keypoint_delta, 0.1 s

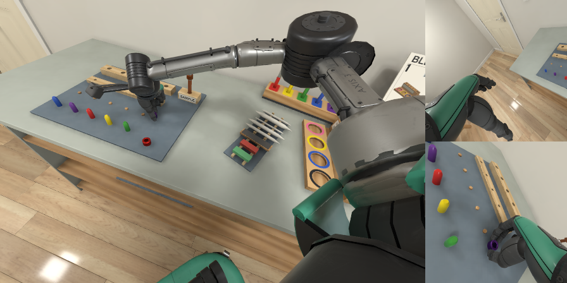R -155 385 429, 12 99 5, -35 0 94, 20, tips 15 29 124, 24 63 126, 6 66 125, -10 40 66, -21 39 59. L -452 -79 96, 0 100 0, 76 0 -65, 96, tips 15 12 123, 21 -106 124, 4 -106 125, -13 -107 122, -28 -104 102. Base. Head -32 39. Camera 1210, 9 76 65, 99 -12 0

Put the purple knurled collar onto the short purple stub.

R500500500497500508503500493t500504500i500494500m500496501r500500500l500500500 L500500500 B500500500 E500500
